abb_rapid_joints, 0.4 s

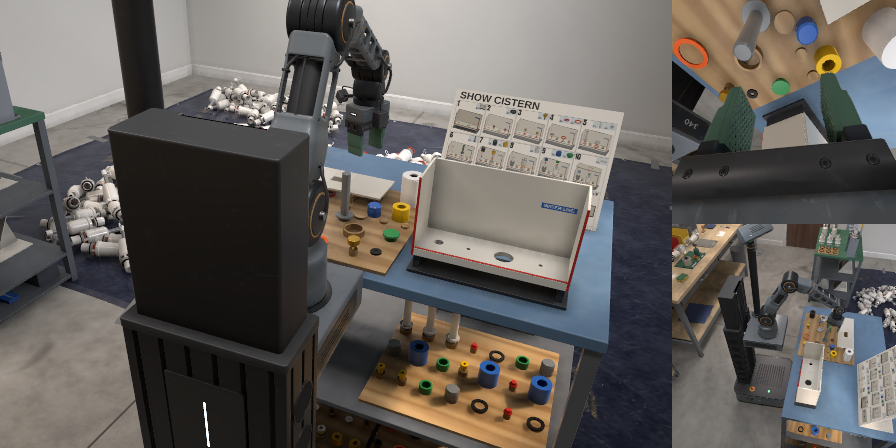R joints -1 20 101 0 60 -66, 509 6 200, 0 -1 -100, 92 -39 0, 61. Torso joints 483. Base. Camera -730 -365 701, 83 29 -48, 35 -94 3
MoveAbsJ [-0.9,20.0,100.5,-0.4,59.7,-65.8], vmax, fine, tool0;
g_MoveTo 61.0;
Set_torso [482.8];
Set_base [0.0,0.0,0.0];

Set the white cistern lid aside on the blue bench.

MoveAbsJ [-8.6,34.1,85.9,-0.3,60.1,-72.8], vmax, fine, tool0;
Set_base [0.1,0.0,0.0];
